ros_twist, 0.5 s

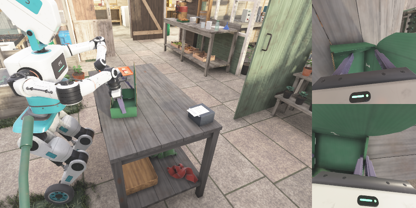R 500 -137 53, 20 -1 -98, 3 -100 2, 9. L 513 76 75, 59 -1 -81, 79 21 57, 84. Base. Camera 581 -1070 689, 11 84 -54, 99 -13 1

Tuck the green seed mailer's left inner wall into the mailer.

right_twist: {linear: {x: 0.000, y: 0.000, z: 0.000}, angular: {x: 0.00, y: 0.00, z: 0.00}}
right_gripper: {position: 0.006}
left_twist: {linear: {x: 0.001, y: 0.059, z: -0.025}, angular: {x: -0.07, y: -0.01, z: 0.10}}
left_gripper: {position: 0.085}
cmd_vel: {linear: {x: 0.000, y: 0.000}, angular: {z: 0.000}}
